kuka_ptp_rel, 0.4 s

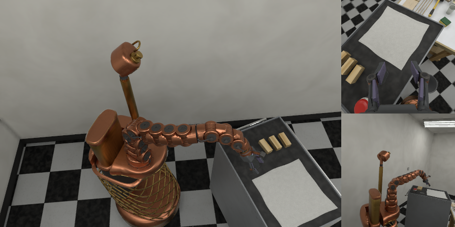R joints -78 2 36 8 -94 22 -146, 744 89 1149, 64 -5 -77, -13 -99 -4, 60. Torso joints 578. Camera 639 -635 2572, -27 50 -82, 92 39 -6

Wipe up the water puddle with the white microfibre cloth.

PTP_REL {A1 -2.36, A2 4.39, A3 -0.35, A4 -4.06, A5 15.02, A6 -0.60, A7 -10.64}
